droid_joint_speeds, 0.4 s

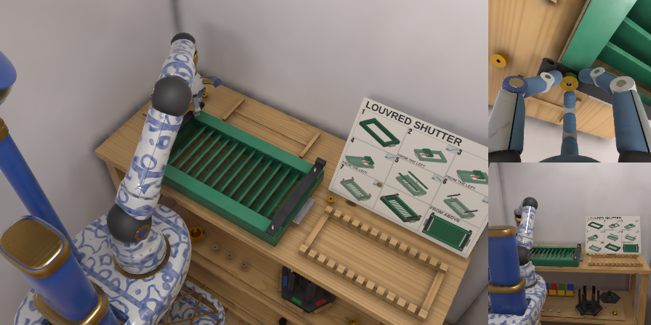R joints 10 35 42 88 -25 67 -139, 533 163 73, 0 0 -100, -100 6 0, 27, tips 0 -20 145, 19 11 146, -20 11 146. Torso joints 458. Base. Camera -328 -629 1220, 51 36 -78, 54 -84 -3

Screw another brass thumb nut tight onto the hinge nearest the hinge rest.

[0.00, -0.01, 0.00, 0.00, 0.00, 0.00, 0.00, 0.96, 0.000, 0.039, -0.018, -0.043, -0.026, -0.026, 0.044, -0.026, -0.025, 0.000, 0.000, 0.000, 0.000]
